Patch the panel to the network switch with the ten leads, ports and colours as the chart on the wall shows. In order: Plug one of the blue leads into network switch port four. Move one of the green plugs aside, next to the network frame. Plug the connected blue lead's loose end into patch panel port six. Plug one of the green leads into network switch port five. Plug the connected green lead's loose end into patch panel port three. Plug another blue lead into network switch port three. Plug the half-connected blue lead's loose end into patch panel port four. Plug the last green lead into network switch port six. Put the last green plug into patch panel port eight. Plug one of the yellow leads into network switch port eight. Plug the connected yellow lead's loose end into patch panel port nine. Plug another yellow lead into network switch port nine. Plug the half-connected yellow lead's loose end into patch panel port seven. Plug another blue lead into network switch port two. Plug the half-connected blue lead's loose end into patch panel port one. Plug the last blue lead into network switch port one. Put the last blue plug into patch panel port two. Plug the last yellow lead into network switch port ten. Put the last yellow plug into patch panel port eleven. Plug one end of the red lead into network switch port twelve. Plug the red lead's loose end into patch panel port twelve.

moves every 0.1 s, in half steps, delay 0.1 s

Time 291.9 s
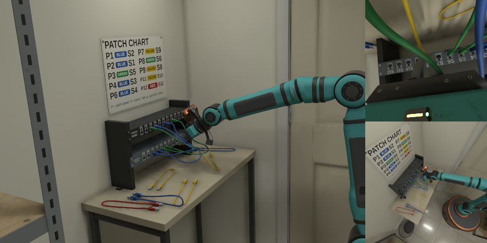C513 R491620658433562540449501414013

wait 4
R502498501
hold
hold
R501496503
R496496505
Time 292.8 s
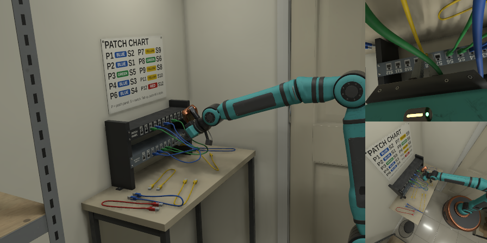C513 R490620658433562540449500414013

R492496508
R490498509
R490498509
R488496508
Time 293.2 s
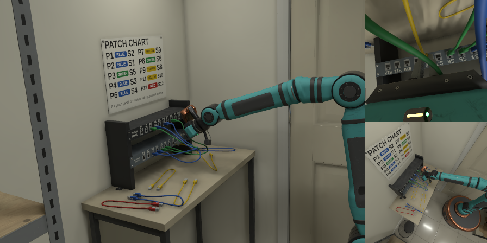C513 R489620659433562540449500414013

R488496508
R488496508
R490498507
R493496506500500500500
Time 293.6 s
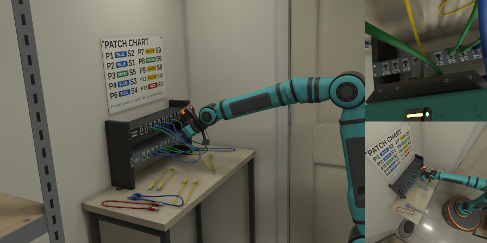C513 R487620660433562540449500414013

hold
R497496503
hold
hold
R493496506
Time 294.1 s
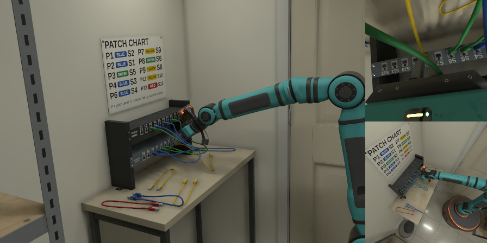C513 R487620661433562540449501414013

R488496508
R484496510
R483496512
hold
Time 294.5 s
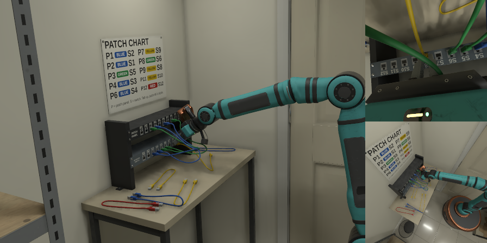C513 R485620662433562540449501414013

hold
R497496503
R502496501
R504496500
R505496498
